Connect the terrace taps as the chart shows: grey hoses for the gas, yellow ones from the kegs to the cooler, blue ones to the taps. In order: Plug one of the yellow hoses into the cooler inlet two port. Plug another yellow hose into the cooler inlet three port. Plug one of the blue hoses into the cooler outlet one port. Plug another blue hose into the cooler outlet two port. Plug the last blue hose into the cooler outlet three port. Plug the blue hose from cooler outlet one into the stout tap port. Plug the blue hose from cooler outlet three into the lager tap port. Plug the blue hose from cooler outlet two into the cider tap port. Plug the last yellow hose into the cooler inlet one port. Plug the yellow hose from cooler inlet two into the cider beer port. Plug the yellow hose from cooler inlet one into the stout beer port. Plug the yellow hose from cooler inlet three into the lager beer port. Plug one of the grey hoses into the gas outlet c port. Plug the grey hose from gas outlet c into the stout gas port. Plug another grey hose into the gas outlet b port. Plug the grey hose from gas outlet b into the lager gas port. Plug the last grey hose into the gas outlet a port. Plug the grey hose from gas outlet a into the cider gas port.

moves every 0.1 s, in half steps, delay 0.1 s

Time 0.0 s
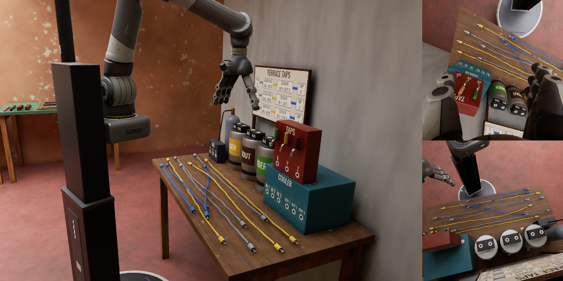C516 R527546546500600500431500572152t500408676i530590678m500590678r470590678e434443535

hold
Ri500503499r500503499
Ri500513494r500513494
Ri500520490r500520490
Ri500527483r500527483
Ri500521485r500521485
Ri500513490r500513490
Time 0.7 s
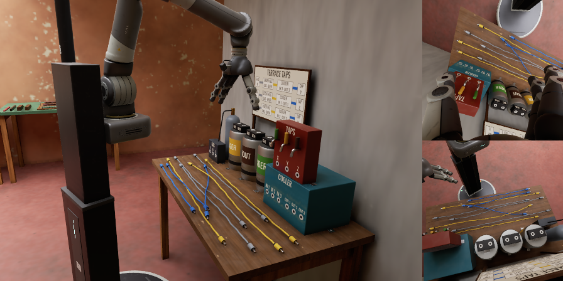C516 R527546546500600500431500572152t500407676i530615665m500590678r470615665e434443535

Ri500507494r500507494
hold
Ri500501499r500501499
B501500504
B504500515
B508500530
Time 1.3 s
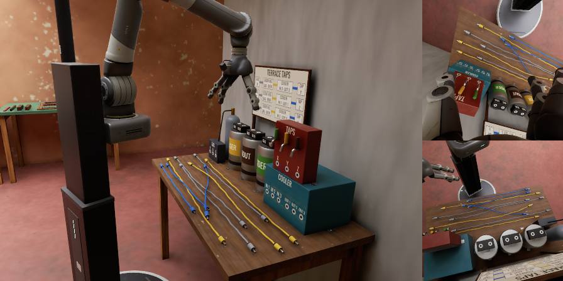C516 R527546546500600500431500572152t500407676i530625657m500590678r470625657e434443535

R500500504 B512500543
B514501554
R500500504 B517501564
B518501569
B519501571
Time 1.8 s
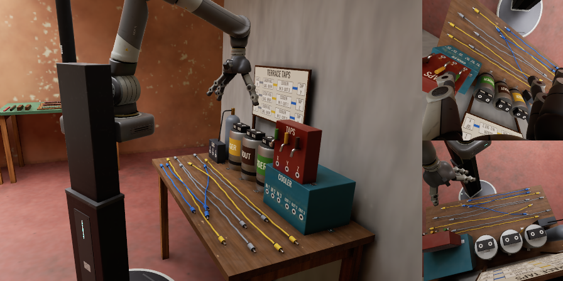C516 R528546574500600500419500559152t500407676i530625657m500590678r470625657e439443547

B519501571
B518501567
B516501560
B514501550
R500500497 B510501538
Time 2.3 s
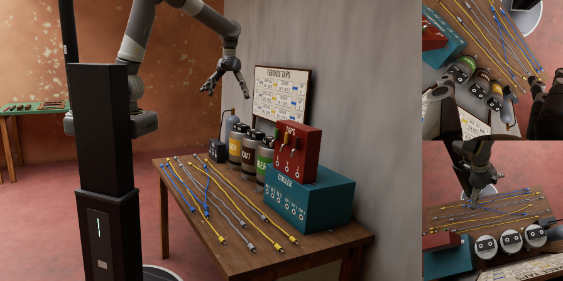C516 R519546617500600500406500534152t500407676i530625657m500590678r470625657e441443567

B506500523
hold
R502498496 B500500496
B500500485
B500500473
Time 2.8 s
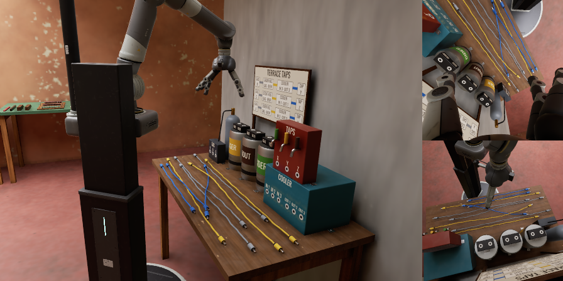C516 R516546625500600500404500529152t500407676i530625657m500590678r470625657e441443570

R502502499 B499500463
B498500454
B498500446
R500498497 B498500438
B498500432
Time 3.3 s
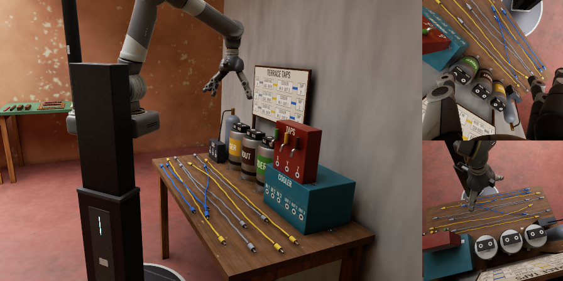C516 R526546607500600500410500543152t500407676i530625657m500590678r470625657e443443564

B498500428
B498500424
B498500422
R500500500 B497500422
B497500423
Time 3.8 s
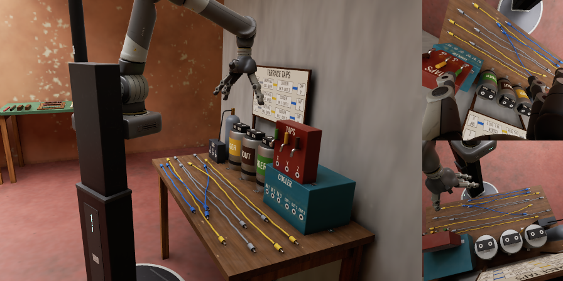C516 R535546571500600500425500566152t500407676i530625657m500590678r470625657e444443553

B498500426
B498500430
B498500436
B498500443
B498500450
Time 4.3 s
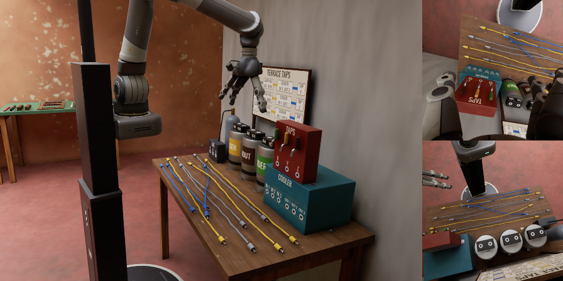C516 R534546534500600500446500584152t500407676i530625657m500590678r470625657e441443542

R500500502 B499500459
B499500469
B499500480
R500500502 B500500491
R500500502
